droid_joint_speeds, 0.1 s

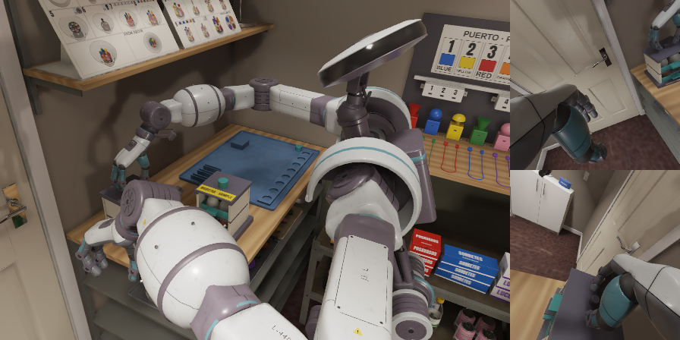R joints 107 36 -87 92 88 -52 -6, 785 -12 207, 0 0 -100, 50 87 0, 40, tips 21 25 153, 33 85 155, 9 86 154. L joints 71 95 -43 133 70 -63 46, 545 415 304, 1 0 -100, -100 0 -1, 60, tips 21 -18 153, 30 -98 155, 6 -98 155. Torso joints 476. Base. Camera 110 916 931, 22 -83 -51, -96 -29 5

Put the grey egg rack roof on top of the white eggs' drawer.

[0.11, 0.18, 0.07, 0.20, -0.03, -0.13, 0.25, 0.63, 0.000, 0.000, 0.000, 0.000, 0.034, 0.000, 0.000, 0.031, 0.000, 0.00, 0.00, 0.00, 0.01, 0.00, -0.01, 0.01, 0.49, 0.000, 0.000, 0.000, 0.000, 0.000, 0.000, 0.000, 0.000, 0.000, 0.000, 0.000, 0.000, 0.00]
